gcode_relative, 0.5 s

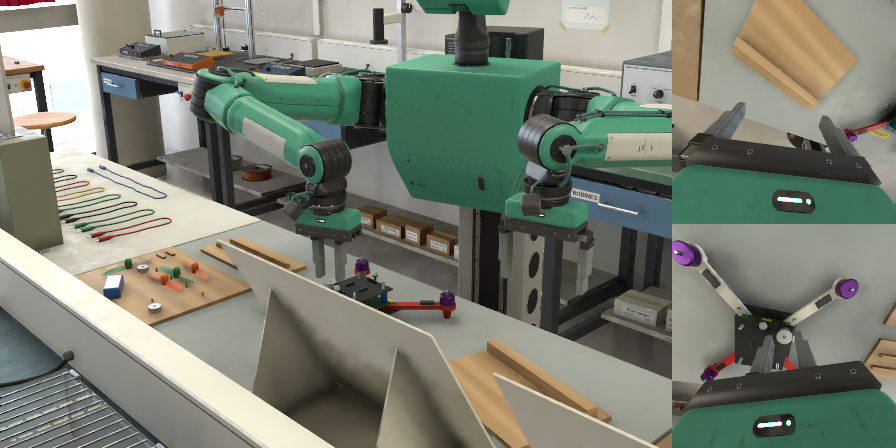R 557 -22 90, 0 0 -100, 11 -99 0, 30. L 564 384 171, 0 0 -100, -3 -100 0, 110. Base. Camera 1688 825 680, -76 -56 -33, -58 81 -4

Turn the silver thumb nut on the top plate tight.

T1 G91 G1 X-0.7 Y0.0 Z-10.8 A0.1 B0.2 C44.1 S30.5
